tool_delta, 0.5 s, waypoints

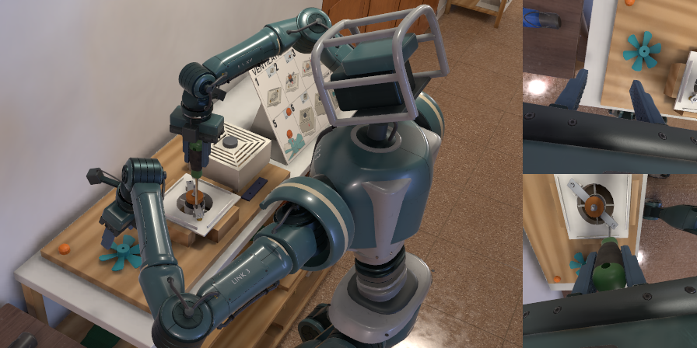R -91 965 1221, -1 100 0, 95 1 -32, 31. L -235 994 1001, -31 93 20, 53 0 85, 60. Base. Camera 1220, 4 63 77, 100 -6 0

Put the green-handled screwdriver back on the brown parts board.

R515476493517476409494 L500501500 B500500500
